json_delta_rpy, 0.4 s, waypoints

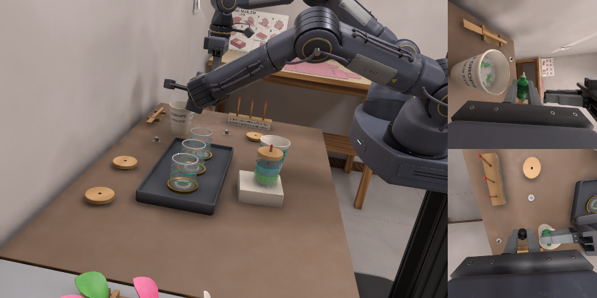R 624 -87 174, 0 0 -100, 3 100 0, 18. L 668 -26 121, 22 -92 -31, -18 -35 92, 19. Base. Camera 485 1176 462, 6 -92 -39, -99 -12 12

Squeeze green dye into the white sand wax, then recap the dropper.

{"right": {"position": {"x": 0.3, "y": 0.4, "z": -0.1}, "grip": 0.09}, "left": {"position": {"x": -45.1, "y": 6.8, "z": 4.0}, "rotation": {"roll": 2.6, "pitch": -9.2, "yaw": -3.5}, "grip": 0.13}}
